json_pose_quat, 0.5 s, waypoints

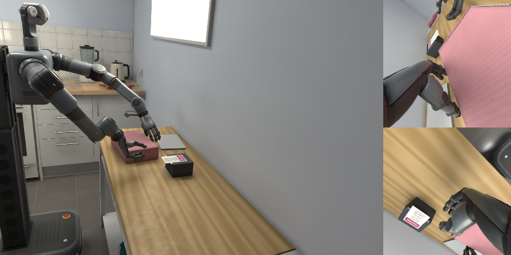R 541 -358 910, 98 4 -19, -19 -1 -98, 28, tips 17 24 124, 25 69 125, 6 69 125, -15 69 121. L 649 -80 868, 28 9 -96, -22 97 2, 87, tips 17 5 124, 28 -99 125, 6 -98 125, -17 -98 121. Base. Camera 253 -1598 1478, 38 87 -32, 92 -37 9
{"right": {"position": [0.541, -0.358, 0.910], "rotation": [0.457, -0.559, 0.533, -0.442], "gripper": 0.028, "thumb": [0.017, 0.024, 0.124], "index": [0.025, 0.069, 0.125], "middle": [0.006, 0.069, 0.125], "ring": [-0.015, 0.069, 0.121]}, "left": {"position": [0.649, -0.080, 0.868], "rotation": [0.147, -0.109, 0.983, 0.028], "gripper": 0.087, "thumb": [0.017, 0.005, 0.124], "index": [0.028, -0.099, 0.125], "middle": [0.006, -0.098, 0.125], "ring": [-0.017, -0.098, 0.121]}, "base": [0.000, 0.000, 0.000]}

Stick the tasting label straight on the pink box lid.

{"right": {"position": [0.593, -0.401, 0.882], "rotation": [0.497, -0.516, 0.499, -0.488], "thumb": [0.017, 0.025, 0.124], "index": [0.026, 0.069, 0.125], "middle": [0.006, 0.068, 0.125], "ring": [-0.015, 0.070, 0.121]}, "left": {"position": [0.649, -0.079, 0.868], "rotation": [0.145, -0.104, 0.983, 0.029], "gripper": 0.086, "ring": [-0.018, -0.098, 0.121]}}
